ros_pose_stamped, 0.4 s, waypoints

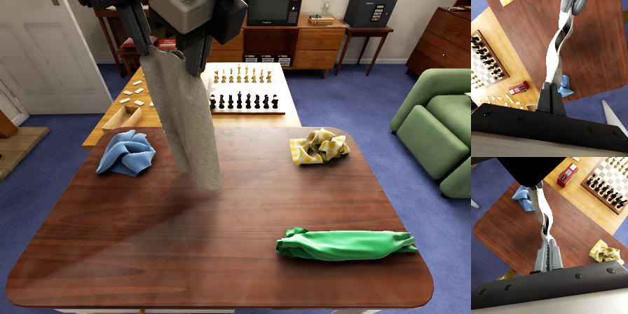R 438 58 1145, 38 27 -88, 77 -62 15, 2. L 515 157 1145, 14 -6 -99, -77 62 -15, 2. Base. Head 0 46. Camera 121 0 1276, 70 0 -72, 0 -100 0
right_pose: {position: {x: 0.4381, y: 0.0585, z: 1.1448}, orientation: {x: -0.868, y: -0.435, z: -0.238, w: 0.034}}
right_gripper: {position: 0.0023}
left_pose: {position: {x: 0.5152, y: 0.1566, z: 1.1451}, orientation: {x: -0.433, y: 0.898, z: -0.057, w: 0.051}}
left_gripper: {position: 0.0020}
base: {forward: 0.0000, left: 0.0000, turn_left: 0.000}
head: {pan: 0.000, tilt: 0.799}

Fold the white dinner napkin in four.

right_pose: {position: {x: 0.4528, y: 0.1000, z: 1.1556}, orientation: {x: -0.799, y: -0.557, z: -0.224, w: 0.042}}
right_gripper: {position: 0.0047}
left_pose: {position: {x: 0.5005, y: 0.2179, z: 1.1564}, orientation: {x: -0.551, y: 0.830, z: -0.075, w: 0.052}}
left_gripper: {position: 0.0039}
base: {forward: -0.0001, left: 0.0000, turn_left: 0.000}
